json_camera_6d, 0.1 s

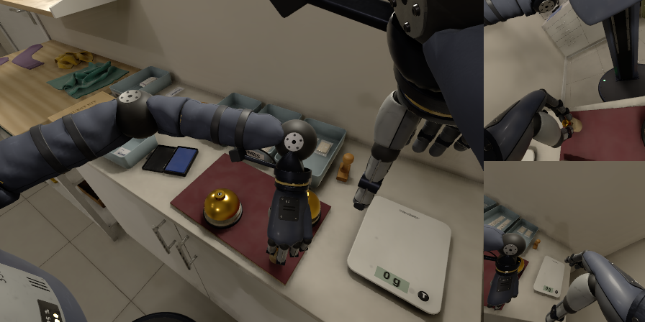R 160 5 269, 5 70 72, 71 -53 46, 96, tips 15 -12 123, 21 106 124, 4 106 125, -13 107 122, -28 104 102. L 71 173 505, 5 70 72, 16 -71 68, 10, tips 15 -30 124, 24 -54 125, 7 -57 125, -10 -40 66, -21 -39 59. Camera 1409, -5 -70 -72
{"right": {"position": [0.160, 0.005, 0.269], "rotation": [-0.701, -0.486, 0.523, 0.712, -0.528, 0.464], "gripper": 0.096, "thumb": [0.015, -0.012, 0.123], "index": [0.021, 0.106, 0.124], "middle": [0.004, 0.106, 0.125], "ring": [-0.013, 0.107, 0.122], "little": [-0.028, 0.104, 0.102]}, "left": {"position": [0.071, 0.173, 0.505], "rotation": [-0.986, -0.080, 0.144, 0.157, -0.714, 0.682], "gripper": 0.010, "thumb": [0.015, -0.030, 0.124], "index": [0.024, -0.054, 0.125], "middle": [0.007, -0.057, 0.125], "ring": [-0.010, -0.040, 0.066], "little": [-0.021, -0.039, 0.059]}}

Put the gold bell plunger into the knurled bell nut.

{"right": {"position": [0.160, 0.005, 0.269], "rotation": [-0.700, -0.486, 0.523, 0.712, -0.527, 0.463], "gripper": 0.096, "thumb": [0.015, -0.012, 0.123], "index": [0.021, 0.106, 0.124], "middle": [0.004, 0.106, 0.125], "ring": [-0.013, 0.107, 0.122], "little": [-0.028, 0.104, 0.102]}, "left": {"position": [0.071, 0.162, 0.493], "rotation": [-0.986, -0.080, 0.143, 0.157, -0.714, 0.682], "gripper": 0.000, "thumb": [0.016, -0.037, 0.122], "index": [0.023, -0.050, 0.124], "middle": [0.007, -0.055, 0.124], "ring": [-0.010, -0.040, 0.063], "little": [-0.021, -0.039, 0.057]}}
